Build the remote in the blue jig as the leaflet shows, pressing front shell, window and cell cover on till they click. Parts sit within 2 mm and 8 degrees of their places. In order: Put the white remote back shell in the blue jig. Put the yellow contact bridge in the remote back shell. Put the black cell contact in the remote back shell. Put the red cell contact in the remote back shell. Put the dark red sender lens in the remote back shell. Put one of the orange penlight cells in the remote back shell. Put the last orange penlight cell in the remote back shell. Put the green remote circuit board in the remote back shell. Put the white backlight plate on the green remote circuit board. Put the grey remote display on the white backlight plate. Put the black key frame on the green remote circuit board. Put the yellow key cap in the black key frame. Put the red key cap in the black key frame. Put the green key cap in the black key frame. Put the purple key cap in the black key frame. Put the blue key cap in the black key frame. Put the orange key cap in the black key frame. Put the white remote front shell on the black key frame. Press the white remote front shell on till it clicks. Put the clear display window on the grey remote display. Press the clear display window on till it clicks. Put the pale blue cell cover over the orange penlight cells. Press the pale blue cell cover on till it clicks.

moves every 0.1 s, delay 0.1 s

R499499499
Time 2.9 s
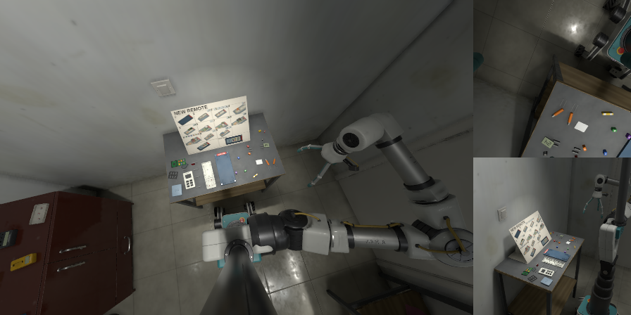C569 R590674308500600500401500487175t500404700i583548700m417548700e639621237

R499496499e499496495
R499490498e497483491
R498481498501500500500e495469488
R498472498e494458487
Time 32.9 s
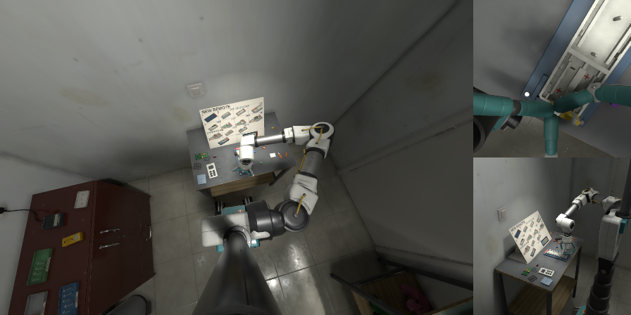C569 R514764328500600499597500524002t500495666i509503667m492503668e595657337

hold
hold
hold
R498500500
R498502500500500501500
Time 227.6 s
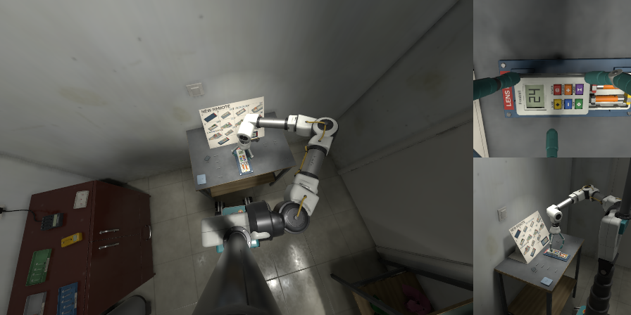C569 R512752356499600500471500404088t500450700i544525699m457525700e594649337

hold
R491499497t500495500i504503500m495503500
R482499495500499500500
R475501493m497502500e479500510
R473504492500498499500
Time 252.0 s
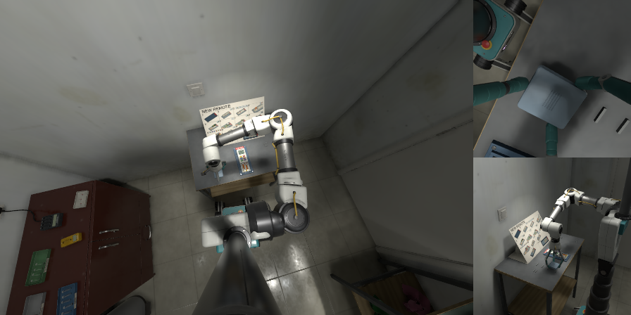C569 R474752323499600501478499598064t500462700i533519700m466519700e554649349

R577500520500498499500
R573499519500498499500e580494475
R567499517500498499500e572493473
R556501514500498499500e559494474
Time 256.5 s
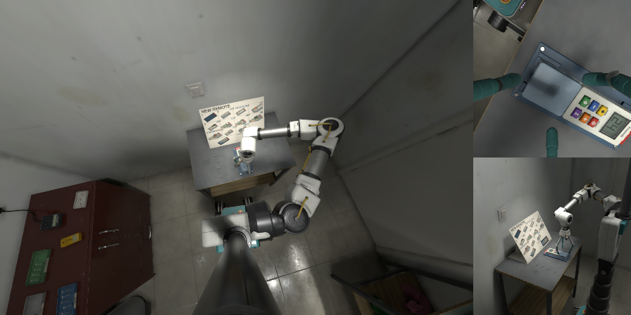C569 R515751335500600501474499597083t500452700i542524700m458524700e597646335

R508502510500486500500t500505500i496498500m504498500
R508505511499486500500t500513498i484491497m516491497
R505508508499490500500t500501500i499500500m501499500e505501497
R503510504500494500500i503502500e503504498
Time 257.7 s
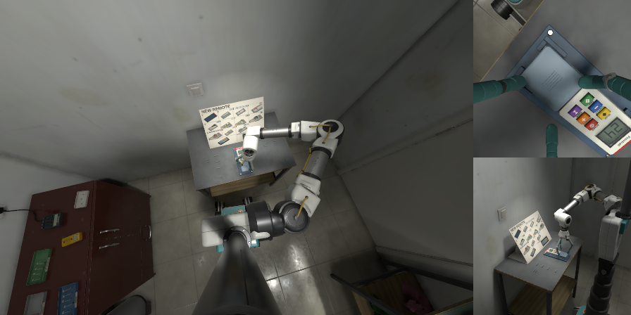C569 R518758340499600500457500590071t500458699i536521698m463521699e599649335

hold
R500516498i502500503
R500515498
R500514498t500500502
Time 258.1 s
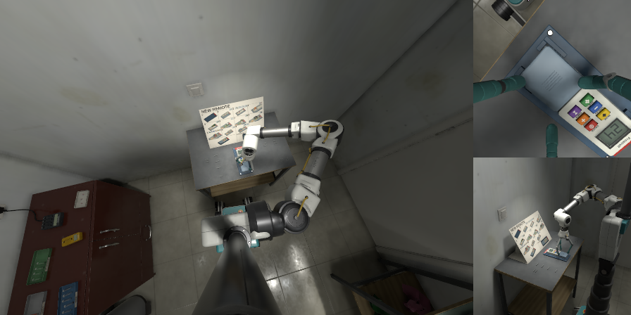C569 R517758340499600499456501590071t500457699i536521698m463521699e599650336

R500510498
R500505498i503500503
R500499498i503500503
R500493498i504500503
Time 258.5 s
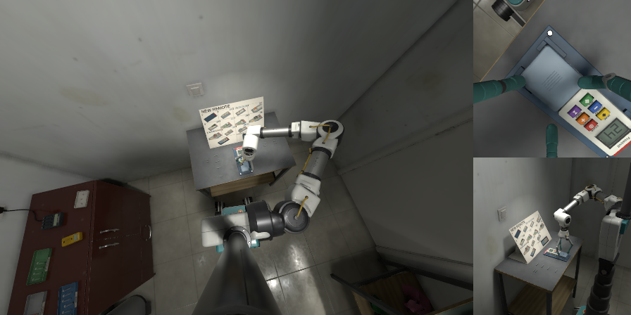C569 R518758340499600499457501590071t500457699i535521699m463521699e599650335

R500489498t500500501
R500486498
R499487498t500500499i499500499
Ri498500498
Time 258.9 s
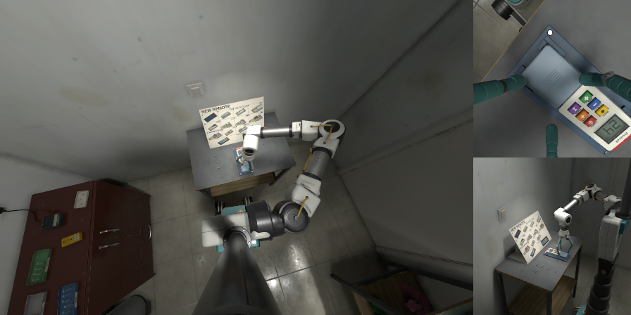C569 R518755339500600500457500590073t500458701i539521702m463521699e600648334

Ri498500498
hold
hold
hold
hold
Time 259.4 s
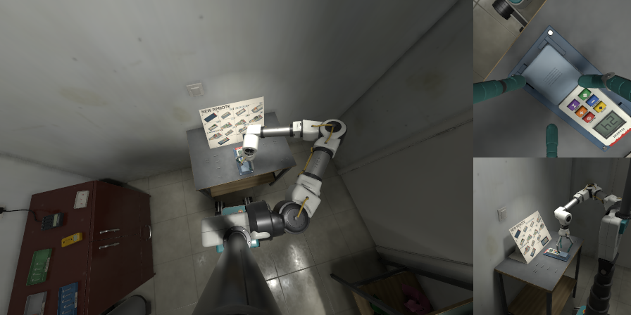C569 R518753339500600500457500590072t500457700i537521700m463521699e600647334

R500492497t500495500i505503500m495503500
R500484495t500489500i510506500m490506500
R501470491t500485500i513508500m487508500
R502459488t500484500i514509500m486509500e513480489
R503451486t500484500i515509500m485509500e513476487
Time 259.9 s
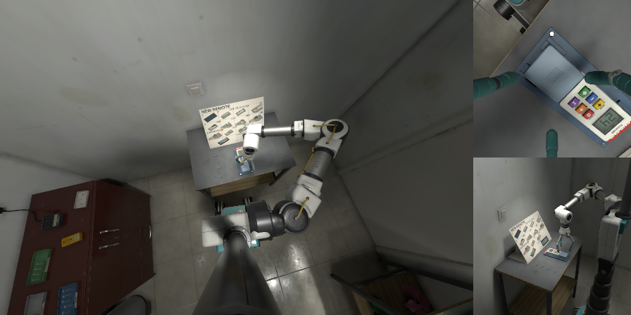C569 R518749338500600500457500590095t500446700i546527700m454527700e601645333

R503449485t500484500i515508500m485508500e513475486
R502454486t500483500i515508500m485508500
R501460488t500483500i514508500m486508500
R501471491t500484500i514508500m486508500
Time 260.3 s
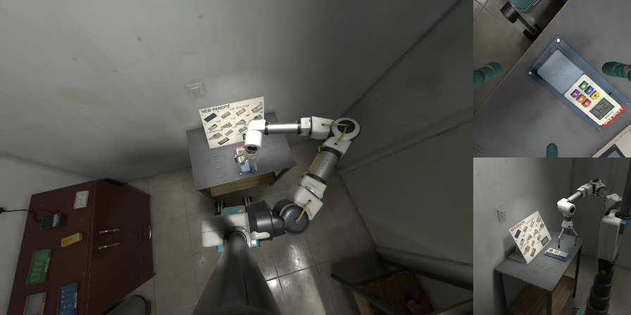C569 R520734334500600501457499590140t500423700i566538700m434538700e605637329

R501479494t500487500i512507500m488507500
R500488496
Ri503502500m497502500
hold
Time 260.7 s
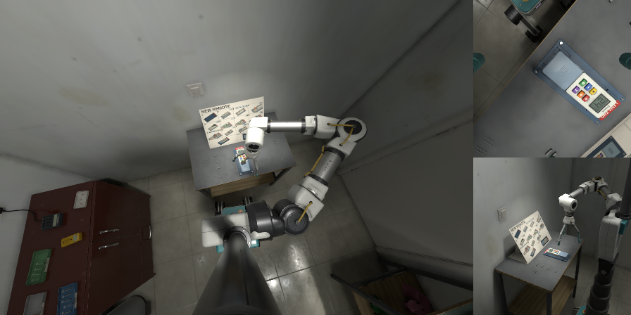C569 R520726332500600501457499590175t500404700i583548700m417548700e606634327

hold
hold
hold
hold
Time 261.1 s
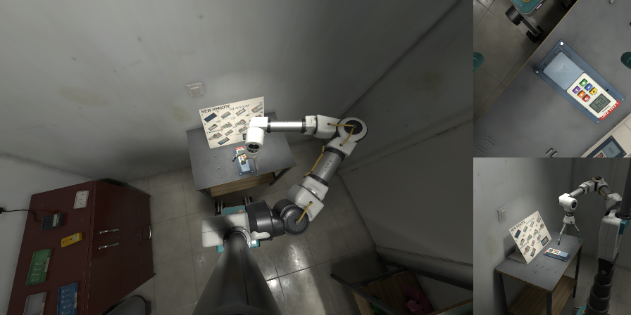C569 R520725332500600500457500590175t500404700i584548700m416548700e606634327

hold
hold
hold
hold
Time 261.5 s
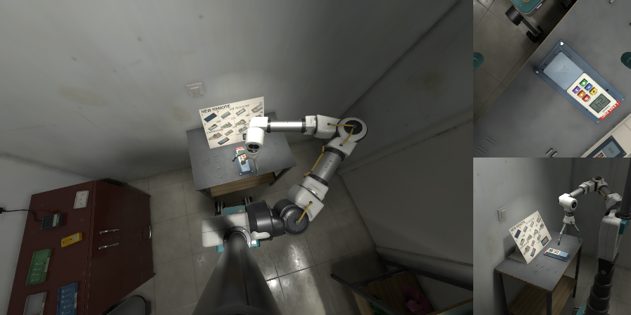C569 R520725332500600500457500590175t500404700i584548700m416548700e606634327

done
